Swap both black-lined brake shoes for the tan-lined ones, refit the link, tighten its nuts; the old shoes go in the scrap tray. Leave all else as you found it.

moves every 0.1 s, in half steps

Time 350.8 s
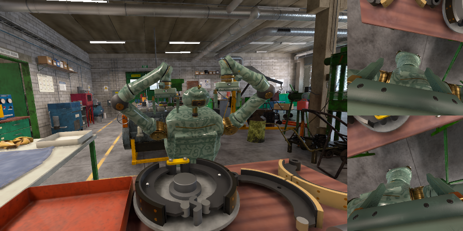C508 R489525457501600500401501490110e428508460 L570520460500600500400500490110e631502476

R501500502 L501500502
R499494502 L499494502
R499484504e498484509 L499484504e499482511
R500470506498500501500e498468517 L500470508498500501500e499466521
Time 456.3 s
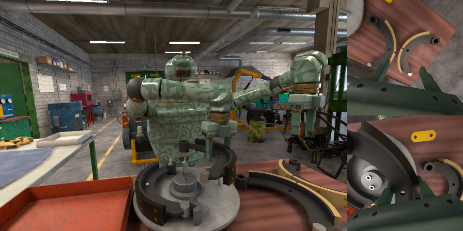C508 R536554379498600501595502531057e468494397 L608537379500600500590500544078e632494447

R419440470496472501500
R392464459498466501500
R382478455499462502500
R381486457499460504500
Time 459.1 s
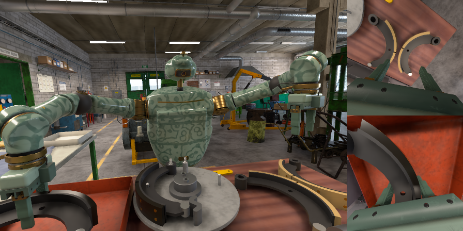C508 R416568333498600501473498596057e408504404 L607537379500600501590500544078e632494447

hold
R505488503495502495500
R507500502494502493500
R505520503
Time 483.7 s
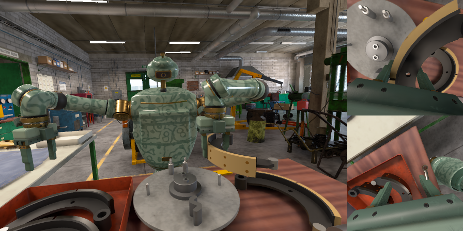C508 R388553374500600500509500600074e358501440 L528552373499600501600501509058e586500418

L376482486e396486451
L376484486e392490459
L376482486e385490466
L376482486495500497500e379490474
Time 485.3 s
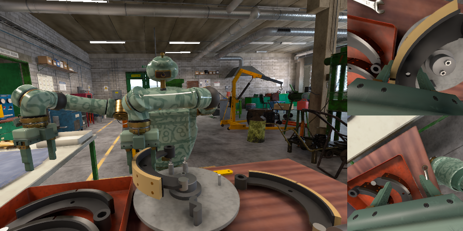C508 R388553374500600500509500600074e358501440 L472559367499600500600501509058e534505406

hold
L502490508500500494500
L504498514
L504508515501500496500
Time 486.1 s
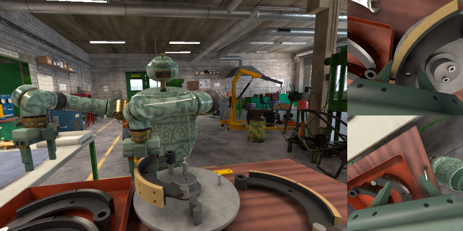C508 R388553374500600500509500600074e358501440 L473567368500600501600500509058e535509405

L502498506
L503494505
hold
hold
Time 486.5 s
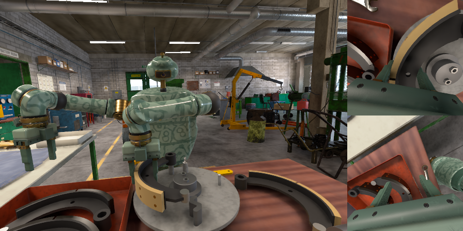C508 R388553374500600500509500600074e358501440 L473569368501600502600499509058e535510405

hold
L501486502
L499486502
L499486502
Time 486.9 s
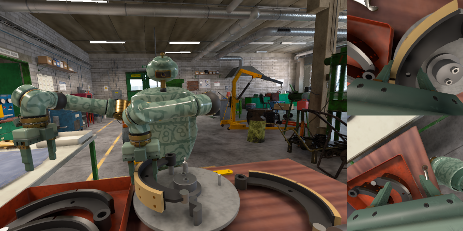C508 R388553374500600500509500600074e358501440 L472569368501600501600499509058e535510405

L501486504
hold
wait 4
L502484508
hold
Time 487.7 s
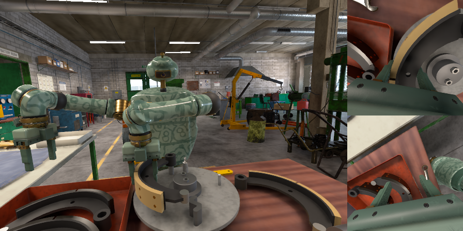C508 R388553374500600500509500600074e358501440 L473569368501600501600499509058e535510405

hold
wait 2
L499488504
L499490504500500500500
L502494506
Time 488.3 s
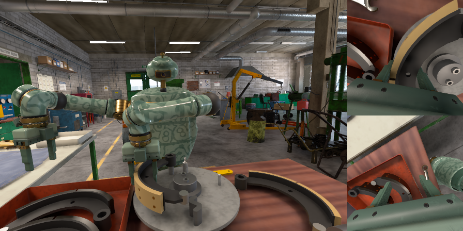C508 R388553374500600500509500600074e358501440 L472570368500600501600500508058e535511405

L503494505
L501496504501498496500
L501496504
L502496506
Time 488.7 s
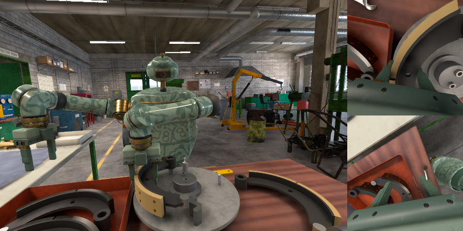C508 R388553374500600500509500600074e358501440 L472572368499600501600500509058e536512405

L502494506
L501494504
L499496504
L502496506
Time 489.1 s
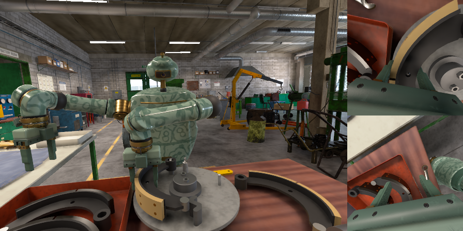C508 R388553374500600500509500600074e358501440 L472574368500600501600500509058e535514405

L502496506
L501496504
L501496504
L501494504
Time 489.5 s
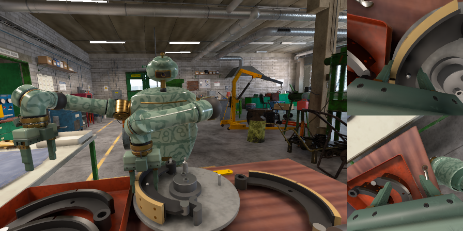C508 R388553374500600500509500600074e358501440 L472577368499600501600500509058e536515405

L501494504
L502494506
L502494506
hold
hold
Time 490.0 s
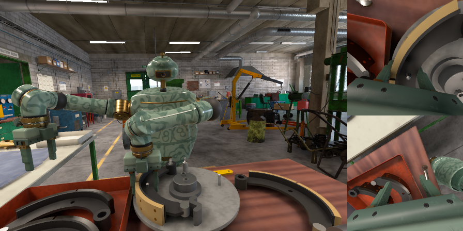C508 R388553374500600500509500600074e358501440 L472578368499600501600501509058e535516405

L501486502
hold
hold
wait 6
L501496504500500500511
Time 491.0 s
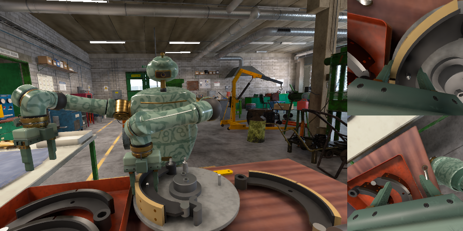C508 R388553374500600500509500600074e358501440 L472578368499600501600501509058e535516405

hold
L501498504
hold
L501498502
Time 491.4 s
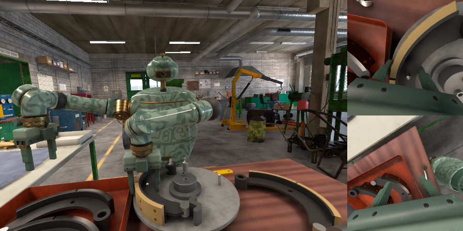C508 R388553374500600500509500600074e358501440 L472577368499600501600501509069e535516405

L501488504
L501468504
L501442502
L509418502
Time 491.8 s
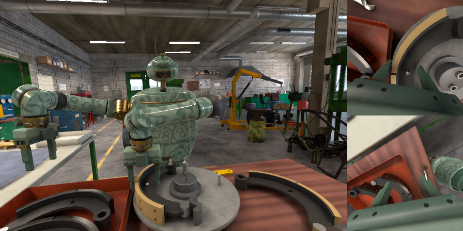C508 R388553374500600500509500600074e358501440 L472571369499600501600501509069e536512405

L524406504500498500500
L555422504500494500500
L592460504500492500500
L617488504500490500503
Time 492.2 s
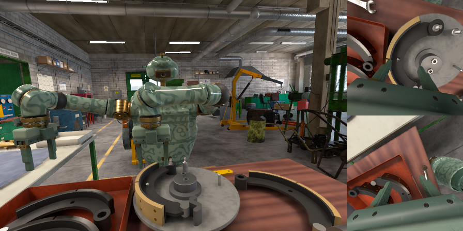C508 R388553374500600500509500600074e358501440 L484556369499600501599501512069e547502406

L626498506500488500500
L624500508500488500500
L624502508501488498500
L626502506501488498500
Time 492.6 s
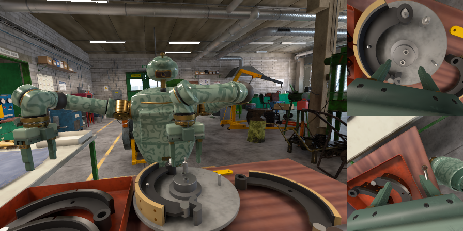C508 R388553374500600500509500600074e358501440 L510556369499600500598501521072e571501410

L626502506502490499500
L626500506502490499503
L624500508500488500500
L624500508499488498500
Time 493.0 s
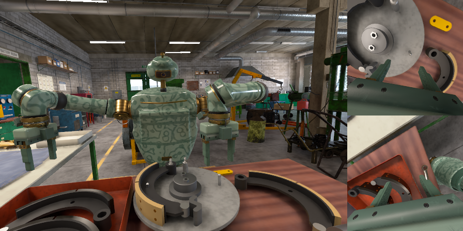C508 R388553374500600500509500600074e358501440 L536556370499600500596501529075e590502420

L624500506501488498500
L623500504501490498500
L623500504500490500500
L624500506500488500503
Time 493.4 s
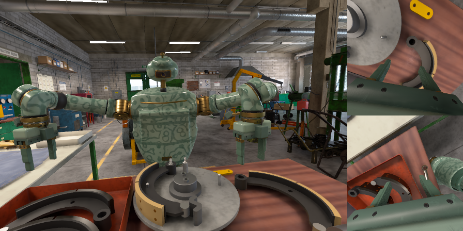C508 R388553374500600500509500600074e358501440 L563556370499600500593501536075e603503431

L622498507499488498500
L614510507499490498500
L601532506499490498500
L573554503
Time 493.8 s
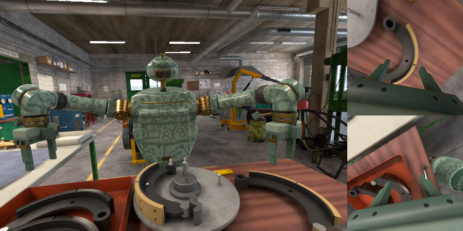C508 R388553374500600500509500600074e358501440 L587559371499600500590501544078e611506440

L533568501
L507564502
L499546502
L498524501
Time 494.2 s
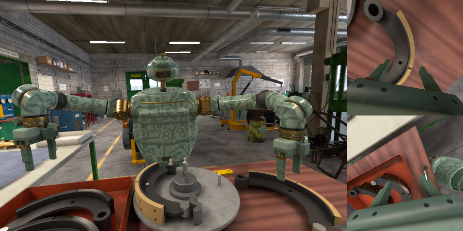C508 R388553374500600500509500600074e358501440 L592572371500600500590500544078e612512441

L500508500
hold
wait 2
L498500501
L498500499
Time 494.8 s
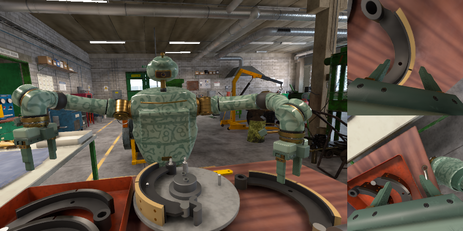C508 R388553374500600500509500600074e358501440 L592573371500600500590500545078e612512441

hold
hold
hold
L501512496
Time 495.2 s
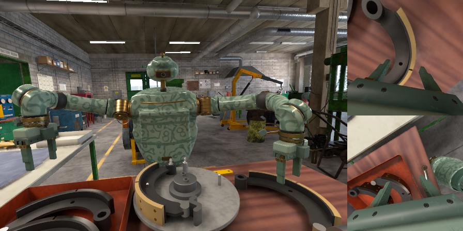C508 R388553374500600500509500600074e358501440 L591573370500600500590500544078e612512441

L499526490
L500544492
L499556498
L501550502
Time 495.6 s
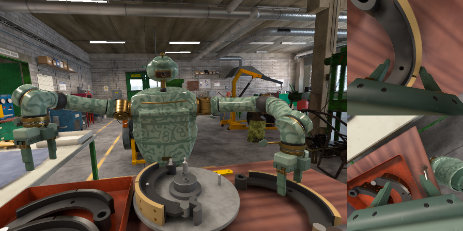C508 R388553374500600500509500600074e358501440 L591584369500600500590500545078e611516438

L501534502
L501516502
L501504502500500500460
L500500500500500500460
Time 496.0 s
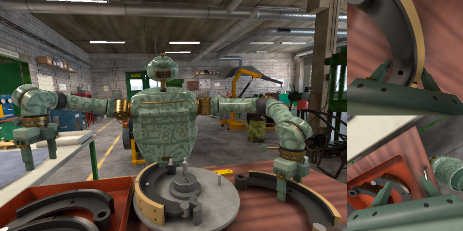C508 R388553374500600500509500600074e358501440 L591587369500600500590500545060e611518438

L500498500500500500460
L500498500500500500490
L500496500500500500490
L498488501500500500490
L498472501
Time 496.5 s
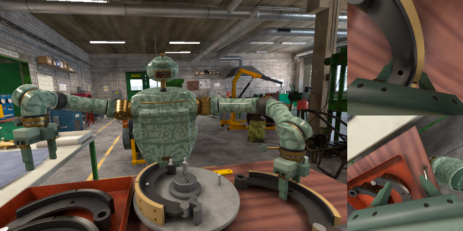C508 R388553374500600500509500600074e358501440 L591587369500600500589500545058e611518438

L498444501
L496412499
L496372499
L494360500
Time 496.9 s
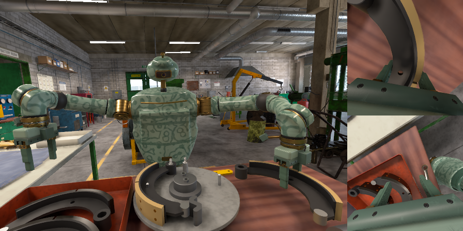C508 R388553374500600500509500600074e358501440 L592573369501600502590498544058e611512439

L482364501497500503500
L462382504497504503500
L424418510497510503500
L393456516497512503500
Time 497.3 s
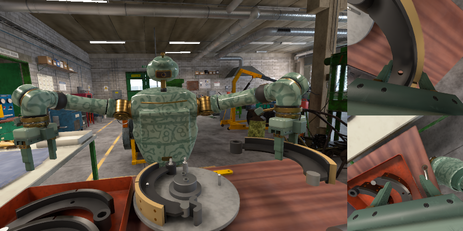C508 R388553374500600500509500600074e358501440 L584552370501600501591499542058e609503438

L375480519499516502500
L375482519499518504500e473490468
L375482521499518504500e468488465
L377482520499516504500e463490462
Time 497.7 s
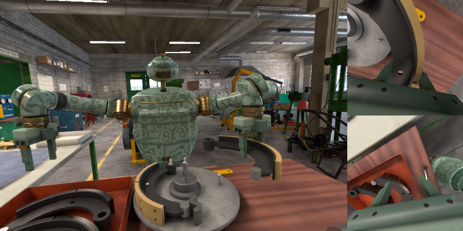C508 R388553374500600500509500600074e358501440 L559552374502600501595498531058e603502431

L383484519499516504500e458492459
L397490517497514505500e459498461
L431506512497510505500e475504476
L465520507499506504500e491512488
